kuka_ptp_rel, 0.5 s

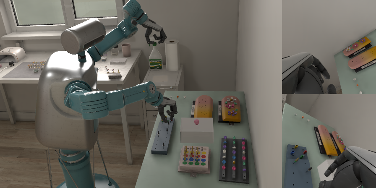R joints -18 114 33 128 81 -40 35, 509 -252 93, 5 2 -100, 88 47 6, 5, tips 15 32 125, 15 62 125, 6 43 74. L joints 129 21 -60 96 78 -115 69, 515 83 336, 0 0 -100, -100 0 0, 7, tips 18 -31 106, 18 -63 108, 7 -43 74. Torso joints 150. Base. Camera 338 -1524 879, 4 89 -45, 99 -9 -9

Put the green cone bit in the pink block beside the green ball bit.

R: PTP_REL {A1 -5.72, A2 11.05, A3 7.65, A4 6.18, A5 -11.54, A6 -1.62, A7 24.05}
L: PTP_REL {A1 0.08, A2 -0.04, A3 0.03, A4 -0.06, A5 0.02, A6 -0.05, A7 -0.01}
